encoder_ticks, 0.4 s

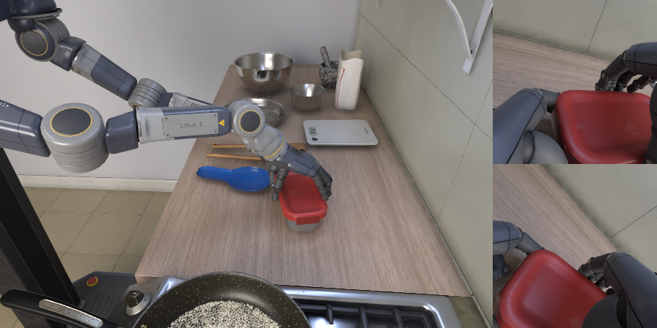R joints -7 77 -68 17 51 -46 17, 757 -33 950, 6 -5 -100, 98 19 5, 94, tips 12 -11 123, 20 97 125, 3 98 125, -13 98 121, -28 93 108. L joints 8 54 -45 34 77 -26 18, 740 14 918, 16 -79 -59, -98 -21 0, 71, tips 15 -8 125, 23 -95 125, 6 -93 126, -10 -43 56, -22 -42 51. Torso joints 628. Camera 707 -651 1441, -10 83 -55, 99 10 -3
1967,2927,1271,2240,2633,1521,2245,94,12,-11,123,20,97,125,3,98,125,-13,98,121,-28,93,108,2134,2665,1539,2431,2923,1750,2258,71,15,-8,125,23,-95,125,6,-93,126,-10,-43,56,-22,-42,51,628

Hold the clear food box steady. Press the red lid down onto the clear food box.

1978,2917,1270,2258,2625,1517,2256,79,15,23,128,20,80,127,4,87,125,-12,94,122,-27,93,108,2134,2667,1539,2435,2923,1747,2259,56,16,-17,125,23,-83,126,7,-84,125,-10,-43,56,-21,-41,52,626
